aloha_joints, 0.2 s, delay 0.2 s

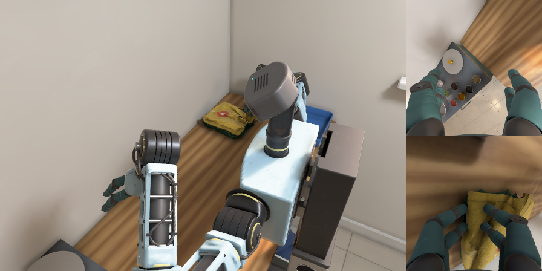R joints 66 87 -88 47 132 -90 -135, 335 -613 46, 12 51 -85, 0 86 51, 26, tips 18 -19 131, 19 23 131, -19 19 131, -19 -20 131. L joints 170 81 -108 127 120 -115 85, 298 311 401, 42 3 -91, -74 -56 -37, 112, tips 19 66 131, 19 -66 131, -19 -66 131, -19 67 131. Torso joints 623. Base. Camera -82 653 987, 37 -68 -63, -89 -45 -4
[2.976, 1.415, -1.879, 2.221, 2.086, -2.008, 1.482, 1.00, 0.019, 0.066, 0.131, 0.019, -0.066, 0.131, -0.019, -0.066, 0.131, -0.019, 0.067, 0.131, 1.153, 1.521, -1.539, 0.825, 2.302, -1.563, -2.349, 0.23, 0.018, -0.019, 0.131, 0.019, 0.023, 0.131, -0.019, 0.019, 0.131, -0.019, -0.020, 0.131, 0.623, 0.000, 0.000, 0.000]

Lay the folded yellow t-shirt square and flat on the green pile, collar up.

[2.975, 1.412, -1.879, 2.220, 2.086, -2.006, 1.482, 1.00, 0.019, 0.066, 0.131, 0.019, -0.066, 0.131, -0.019, -0.066, 0.131, -0.019, 0.067, 0.131, 1.163, 1.557, -1.526, 0.901, 2.253, -1.521, -2.301, 0.00, 0.018, 0.005, 0.122, 0.019, -0.014, 0.115, -0.019, -0.015, 0.114, -0.019, 0.017, 0.114, 0.623, 0.000, 0.000, 0.000]
